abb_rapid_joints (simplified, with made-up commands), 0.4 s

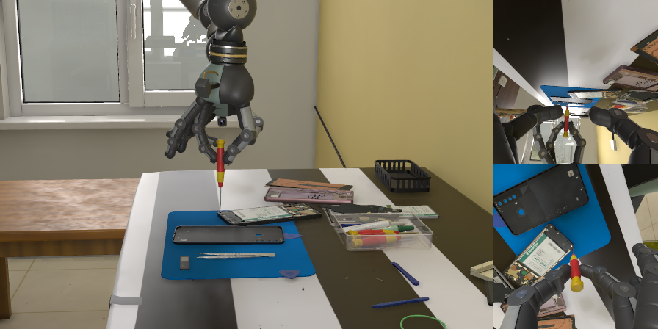R joints 85 -3 -108 102 -71 -5 36, 331 86 807, -8 2 -100, -93 36 8, 6, tips 0 -13 144, 23 78 145, 0 10 146, -23 78 145. L joints 75 80 -119 112 -29 24 -63, 347 263 786, 0 -71 -70, 100 0 0, 29, tips 0 25 129, 23 -102 129, 0 -22 131, -23 -103 129. Torso joints 727. Base. Camera 307 -1061 1051, 6 97 -22, 100 -6 0
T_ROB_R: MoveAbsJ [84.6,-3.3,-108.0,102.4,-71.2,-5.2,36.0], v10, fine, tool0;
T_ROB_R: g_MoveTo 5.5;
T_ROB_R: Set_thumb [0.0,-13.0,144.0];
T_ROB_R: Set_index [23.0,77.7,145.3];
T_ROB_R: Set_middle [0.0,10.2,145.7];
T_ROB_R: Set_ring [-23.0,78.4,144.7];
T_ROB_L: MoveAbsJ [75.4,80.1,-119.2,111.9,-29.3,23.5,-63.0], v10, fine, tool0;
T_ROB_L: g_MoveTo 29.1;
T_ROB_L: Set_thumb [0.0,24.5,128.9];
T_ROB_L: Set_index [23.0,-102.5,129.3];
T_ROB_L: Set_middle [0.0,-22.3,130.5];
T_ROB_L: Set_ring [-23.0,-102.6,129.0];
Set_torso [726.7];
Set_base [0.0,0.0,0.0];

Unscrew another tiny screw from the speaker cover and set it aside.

T_ROB_R: MoveAbsJ [81.1,0.1,-105.1,106.7,-73.0,-12.9,89.6], v50, fine, tool0;
T_ROB_R: g_MoveTo 0.0;
T_ROB_R: Set_thumb [0.0,4.6,135.6];
T_ROB_R: Set_index [23.0,77.7,144.5];
T_ROB_R: Set_middle [0.0,-20.3,128.0];
T_ROB_R: Set_ring [-23.0,78.1,144.8];
T_ROB_L: MoveAbsJ [75.5,80.2,-119.2,111.9,-29.4,23.5,-63.0], v10, fine, tool0;
T_ROB_L: g_MoveTo 29.2;
T_ROB_L: Set_thumb [0.0,25.2,128.9];
T_ROB_L: Set_index [23.0,-102.1,129.5];
T_ROB_L: Set_middle [0.0,-22.2,130.5];
T_ROB_L: Set_ring [-23.0,-102.0,129.6];
